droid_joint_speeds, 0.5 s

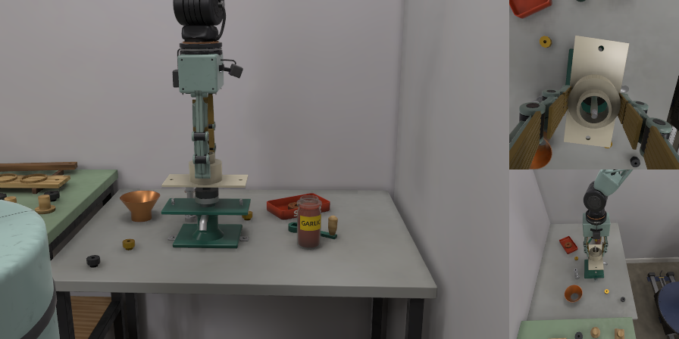R joints 59 48 100 0 31 -104, 444 -683 184, 0 0 -100, -71 71 0, 72. Torso joints 150. Base. Camera -550 45 512, 72 -64 -27, -66 -75 -1

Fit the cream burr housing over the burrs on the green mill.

[0.00, 0.10, 0.00, 0.00, -0.10, 0.00, 0.64, 0.000, 0.000, 0.000, 0.000]
